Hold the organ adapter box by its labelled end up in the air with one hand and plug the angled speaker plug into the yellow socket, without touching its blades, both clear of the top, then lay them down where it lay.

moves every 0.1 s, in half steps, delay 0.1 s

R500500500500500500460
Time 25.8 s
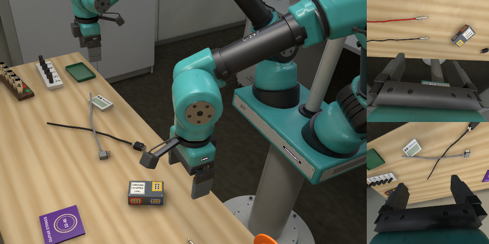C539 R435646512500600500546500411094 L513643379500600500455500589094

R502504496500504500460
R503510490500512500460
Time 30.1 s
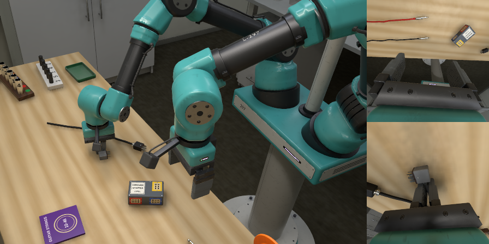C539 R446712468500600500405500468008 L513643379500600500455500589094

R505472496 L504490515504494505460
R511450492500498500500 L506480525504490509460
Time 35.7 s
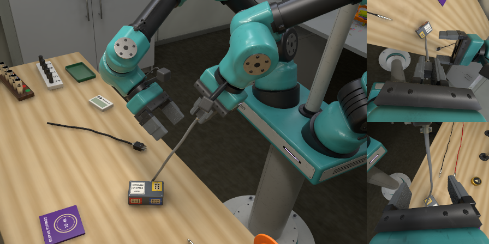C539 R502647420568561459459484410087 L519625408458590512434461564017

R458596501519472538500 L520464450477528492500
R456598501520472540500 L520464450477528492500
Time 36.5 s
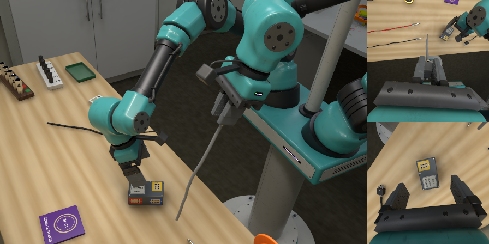C539 R484688421536593500502500400094 L529608385472596493469498595017

R497542500 L516470455480524493500
R500522500 L513476468484518495500
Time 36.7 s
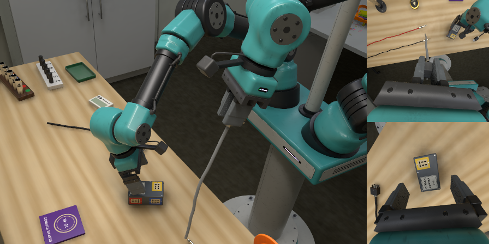C539 R484693421535594501503500400094 L531605380473596488478506597017

R500508500 L507486482490510497500
L502494493
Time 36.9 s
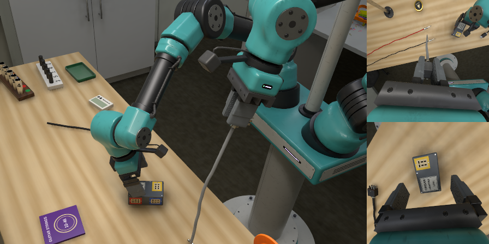C539 R484694421535594501503500400094 L532603378474595485483510598017

hold
L500500500498500501500
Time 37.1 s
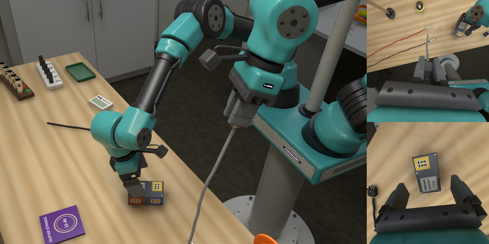C539 R484694421534594501503500400094 L532603378474595485483511598017

hold
hold
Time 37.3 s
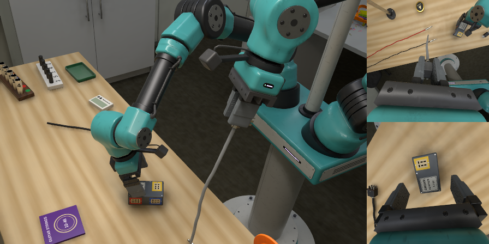C539 R484694421534594501503500400094 L532603378474595484483511598017

hold
hold
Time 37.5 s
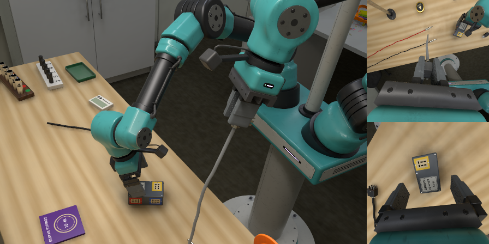C539 R484694421534594501503500400094 L532603378473595484483511598017

R497514500
R497532500
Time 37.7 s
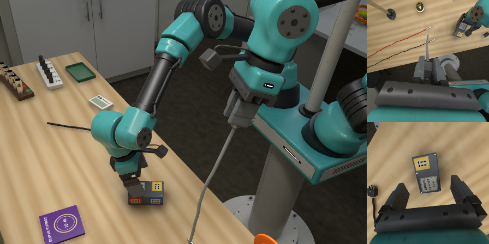C539 R484694421534594501503500400094 L532603378473595484483511598017

R498550501
R500558500500500500490
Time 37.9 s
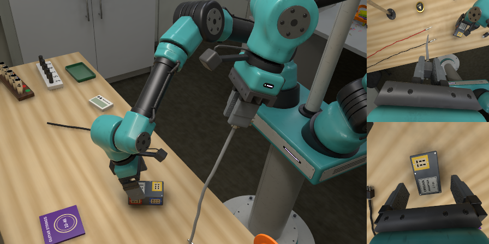C539 R484700421534594501503500400094 L532603378473595484483511598017

R498554501
R500544500
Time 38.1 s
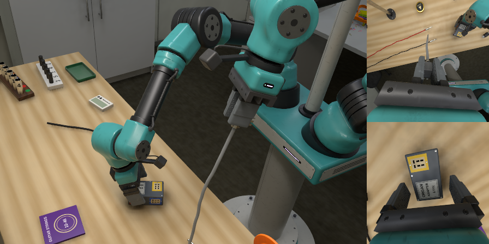C539 R484705421535594501503500400084 L532603378473595484483511598017

R500526500
R500512500
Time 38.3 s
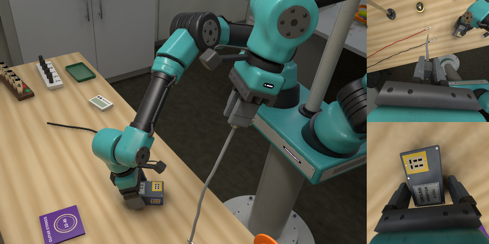C539 R484710421535594501503500400084 L531603378473595484483511598017

hold
R500500500500500500460
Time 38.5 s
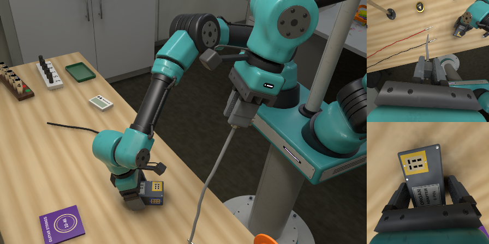C539 R483710421534594501503500400084 L531603378473595484483511598017

R500500500500500500460
R500500500500500500460
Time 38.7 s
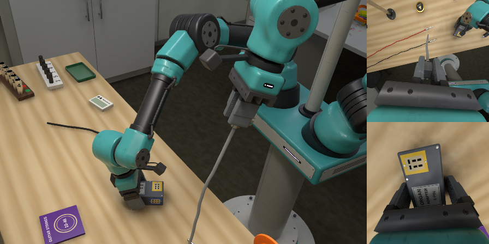C539 R483710421534594501503500400075 L531603378473595484483511598017

R500500500500500500460
R500500500500500500460
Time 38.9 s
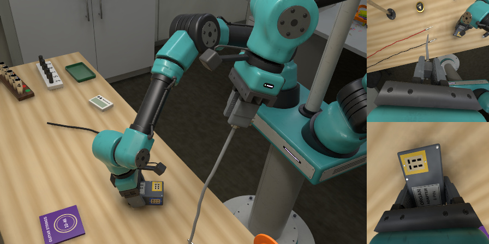C539 R483710421534594501503500400060 L532603378473595484483511598017

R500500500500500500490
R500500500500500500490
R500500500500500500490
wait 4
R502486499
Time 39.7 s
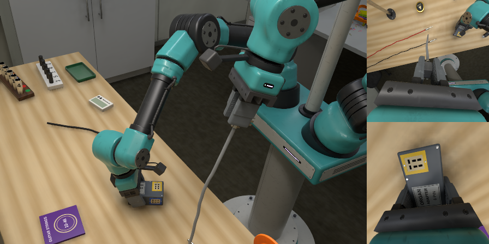C539 R483710421534594501503500400060 L531603378473595484483511598017

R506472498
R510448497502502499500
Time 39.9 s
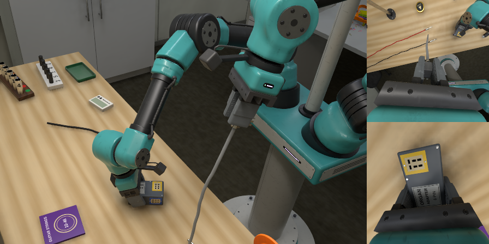C539 R484708421534594501503500400060 L531603378474595484483511598017

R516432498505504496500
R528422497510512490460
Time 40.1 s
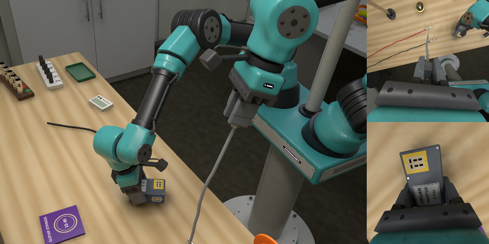C539 R485702420535594501501501400061 L531603378474595484483511598017

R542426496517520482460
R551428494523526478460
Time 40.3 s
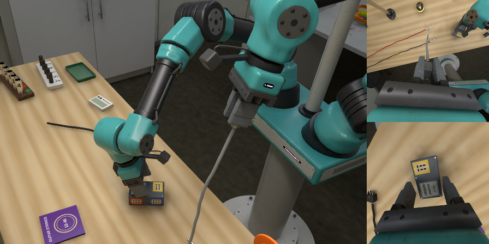C539 R489694420539592504496506400059 L531603378474595484483511598017

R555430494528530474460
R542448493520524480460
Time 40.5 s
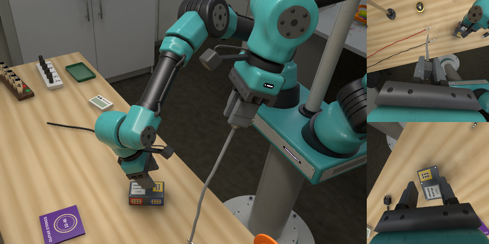C539 R493688420545589506489513401045 L531603378474595484483511598017

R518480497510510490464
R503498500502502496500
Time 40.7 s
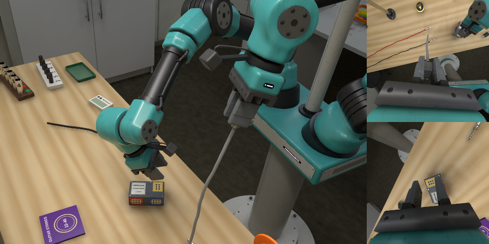C539 R498681419553584509480522405023 L531603378473595484483511598017

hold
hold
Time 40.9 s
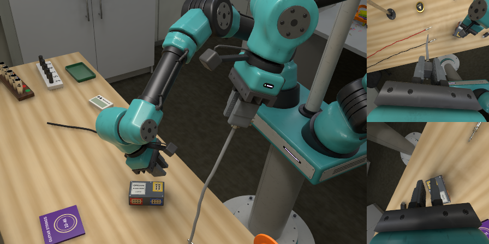C539 R498681419554584509480523405009 L531603378473595484483511598017

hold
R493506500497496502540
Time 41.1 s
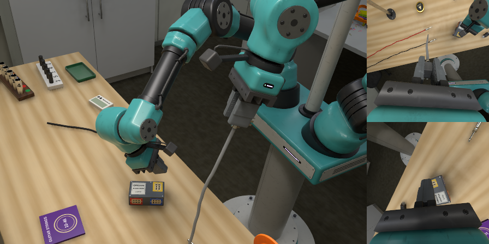C539 R498681419554584509480523405000 L531603378473595484483511598017

R486514501495494506540
R474526505488488511540 L499500498
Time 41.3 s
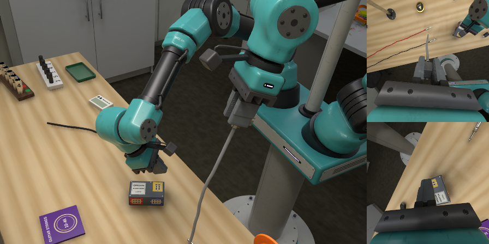C539 R497682419553585509482521404005 L531603378473595484483511598017

R465536506484482515540
R456540505483480518540
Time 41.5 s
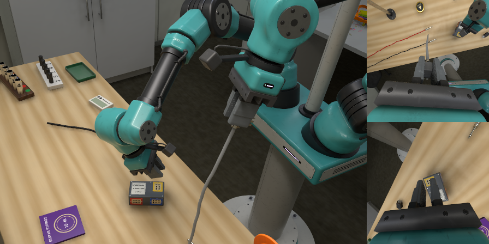C539 R495684419550586508485518403018 L531603377473595484483511598017

R456542505483480518540
R462538506484482515540
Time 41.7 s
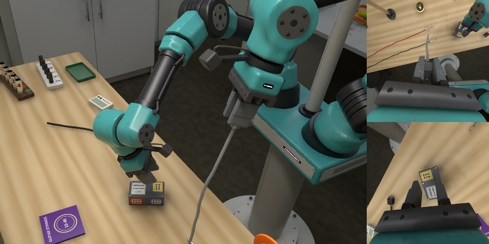C539 R490689420544590506491511401036 L531603377473595484483511598017

R468530504487484512540
R481518502492490509540
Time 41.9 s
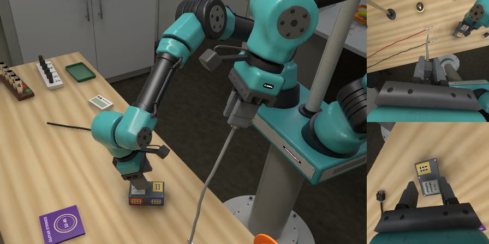C539 R485694421537593502499503400059 L531603377473595484483511598017

R493508500496496505500
R497502500
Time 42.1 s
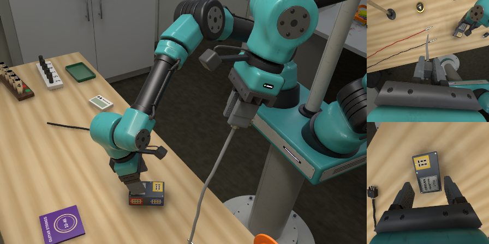C539 R484696421535594501502500400077 L531603377473595484483511598017

hold
hold
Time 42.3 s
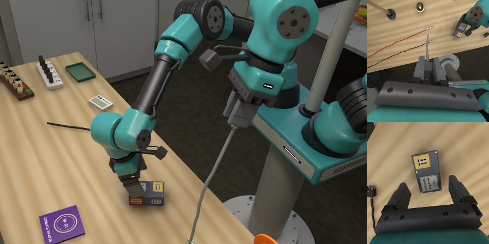C539 R483696421534594501503500400090 L531603377473595484483511598017

hold
R502514499
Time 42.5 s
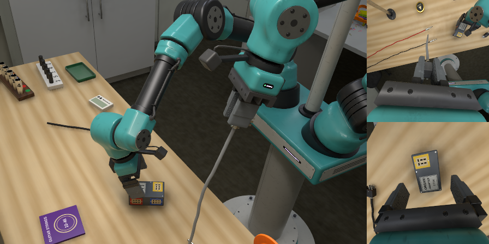C539 R483696421534594501502500400094 L531603377473595484483511598017

R502530499
R502550499
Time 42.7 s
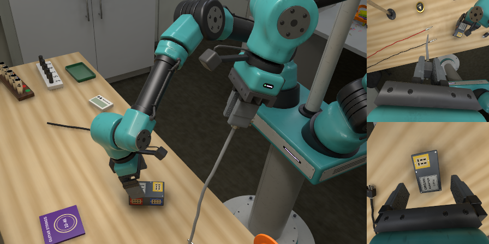C539 R483697421534594501502500400094 L531603377473595484483511598017

R502556499500500500490
R500550500
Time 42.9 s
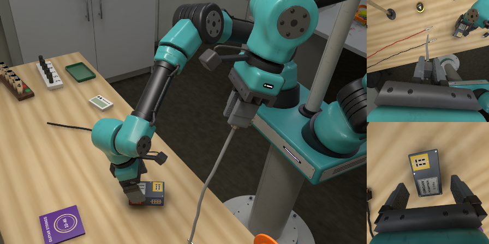C539 R484702420534594501502500400094 L531603377473595484483511598017

R500536500498502501460
R500520500498502501460
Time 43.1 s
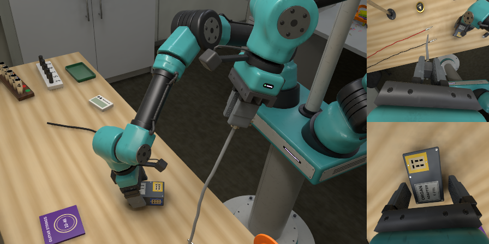C539 R484707420534594501503501400084 L531603377473595484483511598017

R500508500500500500460
R500502500500500500460
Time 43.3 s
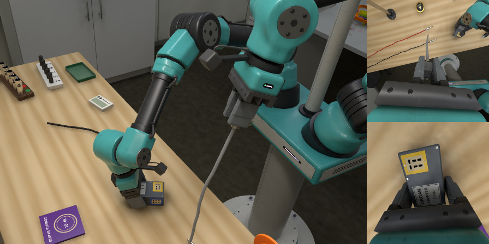C539 R484710420534594501502500400066 L531603377473595484483511598017

R500502500500500500490
R500502500500500500490
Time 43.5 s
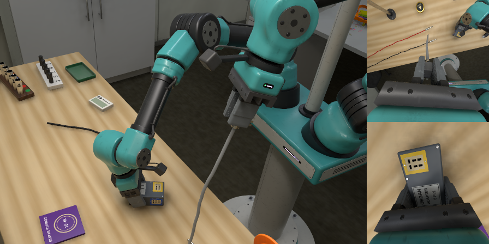C539 R484710420534594501502500400060 L531603377473595484483511598017

R500502500500500500490
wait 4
R502488499
R504474499
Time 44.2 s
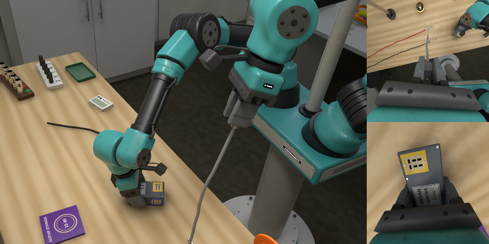C539 R484710420534594501502500400060 L531603377473595484483511598017

R510448497502500499500
R518430497504504495500
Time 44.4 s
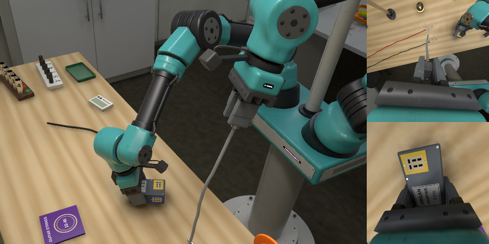C539 R485707420534594501502500400060 L531603377473595484483511598017

R529420496510512490500
R540424497517520482500
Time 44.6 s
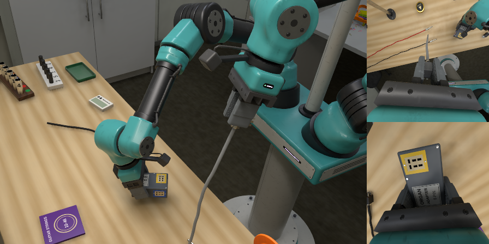C539 R487698420536593502499502400060 L531603377473595484483511598017

R549426496523526478500
R555426494527530472500
